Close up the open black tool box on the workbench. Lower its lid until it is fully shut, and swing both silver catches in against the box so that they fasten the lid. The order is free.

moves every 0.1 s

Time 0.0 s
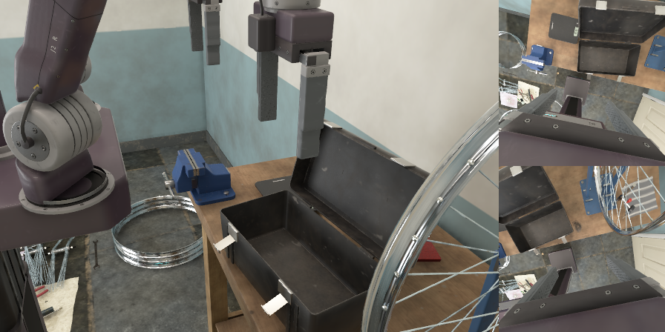C528 R512555373500600500533500406110e452497394 L479553465500600500533500406110e419497483

R499499501500500500460 L499500501500500500460
R502500510500502499460 L498506505498499499460
R508502523499504497464 L498515512496498497460
R513503537499507495500 L498524520493497496460
R517505546500508494500 L497531526491496494460
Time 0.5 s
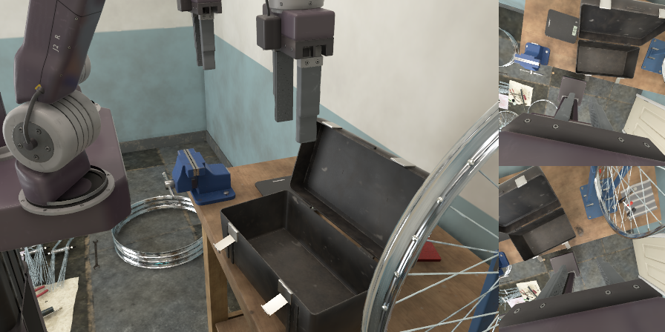C528 R516557384505600499526497403066e451497397 L479561470504600493536492407023e415495486

R520506550501509493500 L497536527490495494466
R521508550502510493500 L497537526491495494500
R522509549503511493500 L497537525491495493500
R522510549505511493500 L497537523491495493500
R523511549506512493500 L496538522490495493500
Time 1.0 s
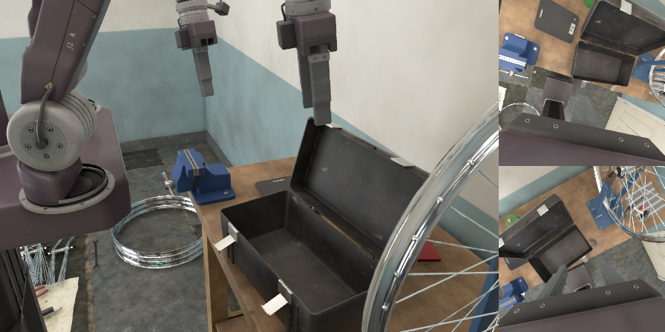C528 R528562410516599501507499400066e453498404 L478581483516595475542471414000e408493492

R523512548506513493500 L495539521490495494500
R523513548507514493500 L495540520491495494500
R523514548508515494500 L495542517491495493500
R524515546509515495500 L494542513490495493500
R523515543509515495500 L494542510490495493500
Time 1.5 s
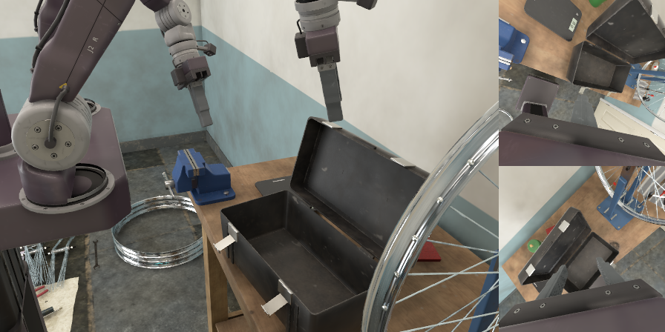C528 R541570434527596507481512403066e461502412 L476603492530586459545450426000e416496500

R522516539510516495500 L494543506490495493500
R520516536510516496500 L494544502490495493500
R519515533510516496500 L494543497490495493500
R518515530510516496500 L494543493490495492500
R518515526510516497500 L494542488491495492500
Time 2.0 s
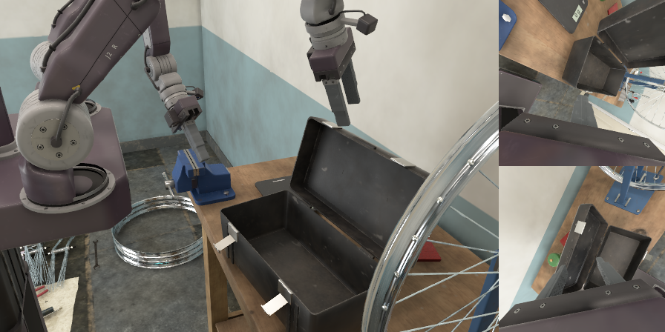C528 R552578452536592513456529415066e468508419 L473627491544572447544431443000e434512520

R517516523511515498500 L494541484491495493500
R516516520511515498500 L494539479492496494500
R515516518510516498500 L494538475494496495500
R514516516510516498500 L494536472496497497500
R513516513511515498500 L493535470
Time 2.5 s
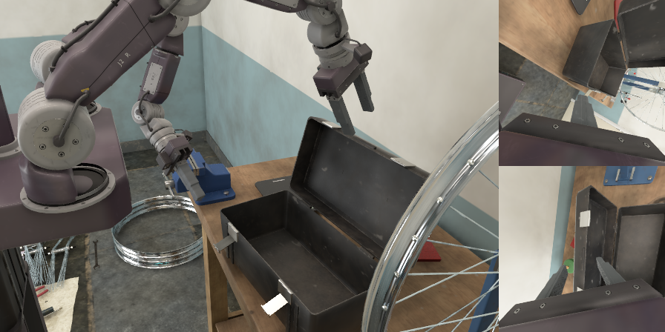C528 R561587463543588518435545438066e474515424 L470648480553561442542421455000e450543532

R512515510511514499500 L493532469
R510514507510513499500 L494528471
R508511505508511499500 L496521476
R505508503505508500500 L497515482
R502504502503505500500 L497508489
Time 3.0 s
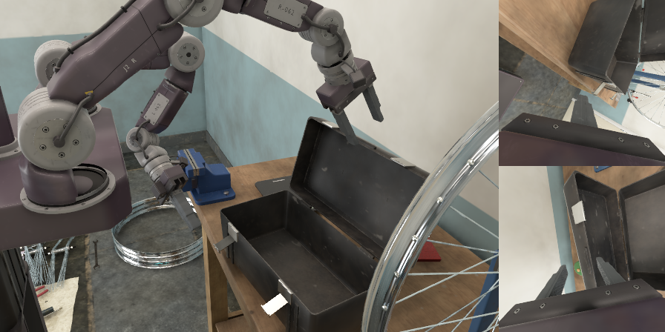C528 R566594466548585522425552459066e477519426 L468660467553562442542421455000e460562520

hold
hold
L499499500
hold
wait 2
R498499498 L499499499
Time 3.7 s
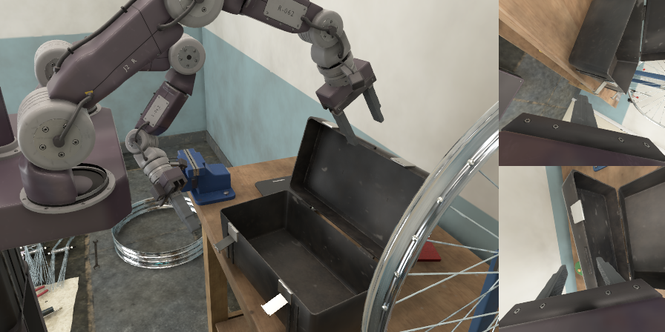C528 R566594466548585522425553460066e477519426 L468660467553562442542421455000e461563519

hold
L499499499
hold
hold
R503510502
R508522505
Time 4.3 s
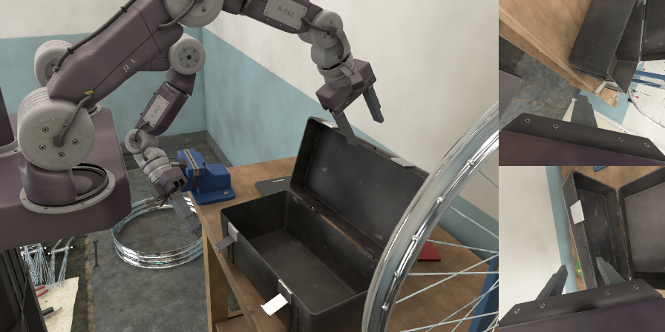C528 R566595466548585522425553460066e477520426 L468660467553562442542421455000e461563519

R512530506
R513533506
R511532505
R507527504
R501519501
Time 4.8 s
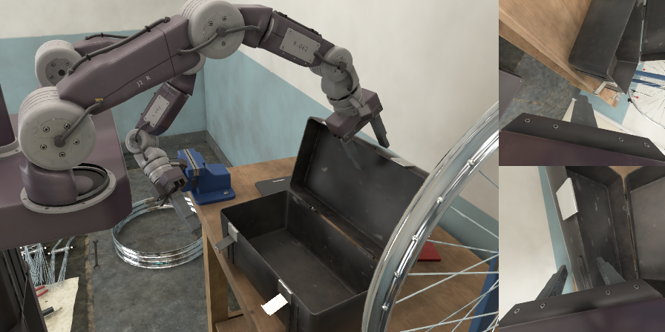C528 R573612469548585522425552460066e485532429 L468660467553562442542421455000e461563519

R496512498
R491503495
R487496493
R482492490
R477490487500500500496
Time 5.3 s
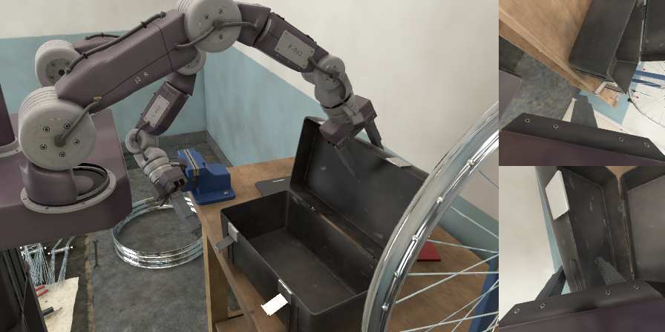C528 R568613467549585522426553460067e482528428 L468660467553562442542421455000e461563519

R471489484500500499500
R467489481500500499495
R465492480
R465496480500500500500
R465500480500500499500
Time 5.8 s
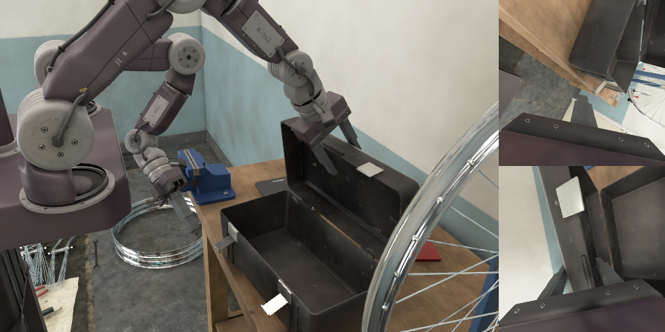C528 R552608458551583523427556461062e472512423 L468660466553562442542421455000e461563519

R465502480500500499511
R465506480500501499500
R466509480500501499528
R466516480
R467522481499500500515
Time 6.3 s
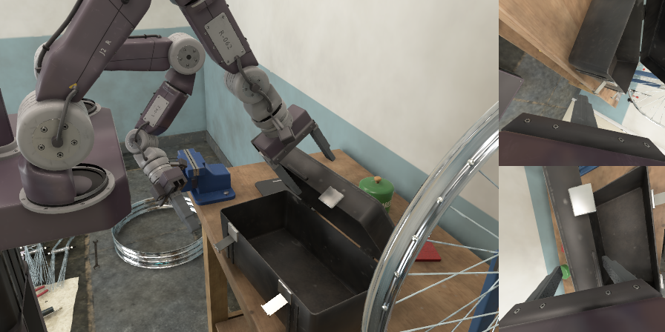C528 R534613449553581523428558461090e464505419 L468660467553562442542421455000e461563519

R470529483
R473534485
R476536486
R479536488
R484534491
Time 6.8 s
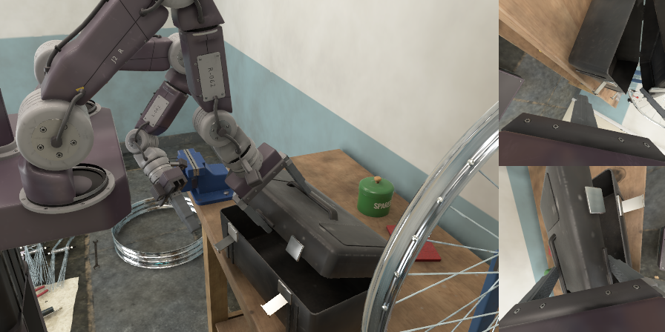C528 R521630441553582522428558461105e473513421 L468660467553562442542421455000e461563519

R488531493
R490523494
R491517495499501501500
R493512497
R494508497
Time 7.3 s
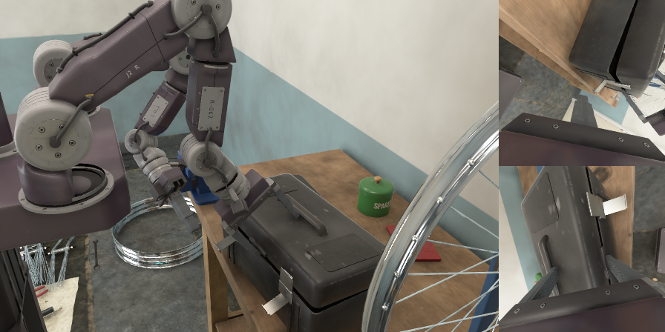C528 R515642438554581522428558462105e481523425 L468660466553562442542421455000e461563518

R494506497
R493504496
R494502497
hold
hold
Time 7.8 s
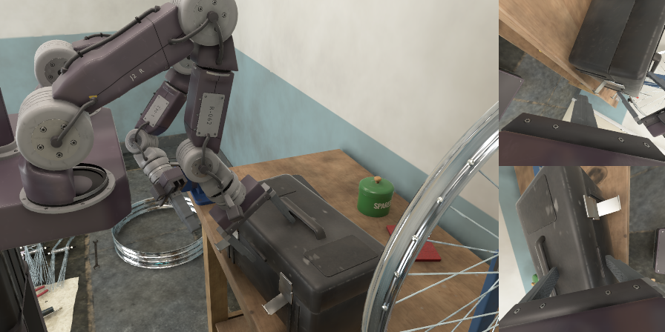C528 R513644437553582521428557461105e482525425 L468660467553562442542421455000e461563519

hold
R495491497 L507505496
R491482497499500501500 L515511492
R490473503499499503500 L520515490
R491470512500498505500 L520516489
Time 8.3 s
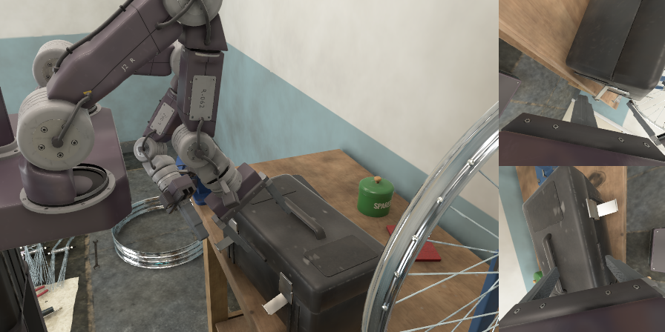C528 R510636438551583521426555460105e477518424 L475665463553562442542421455000e464565512

R495472523500497507500 L519520484
R499477530500497508460 L519522480
R503482534500498508460 L515516482
R506487536500498507460 L510506487
R509492537500498507460 L504496492
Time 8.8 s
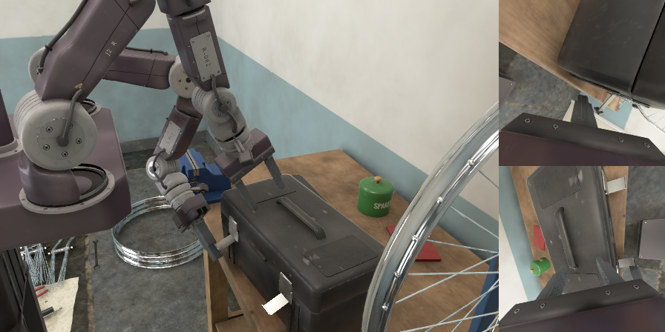C528 R512627455538589523421545457065e464507425 L483673455553562442542421455000e466571497

R510497537500499506460 L498489494
R512502536499499505460 L493484495
R513506534499499505475 L490480494
R515512531499500504500 L491477495
R516517526499500503500 L494475495
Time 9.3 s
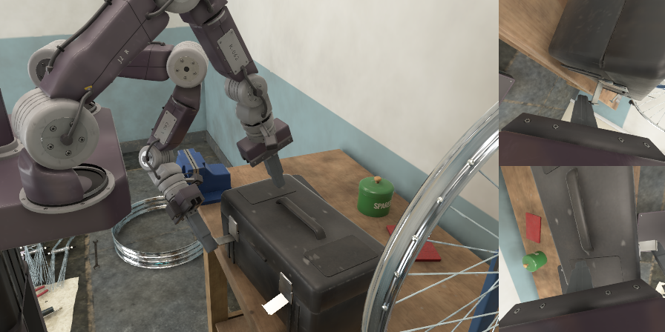C528 R521630472529593521418536456000e468515433 L479663452553562442542422454000e467563493

R514520517499500502500 L498474495
R510520509 L502474496
R504516503 L506476498
R500512499 L509479499
R500513499 L511483503
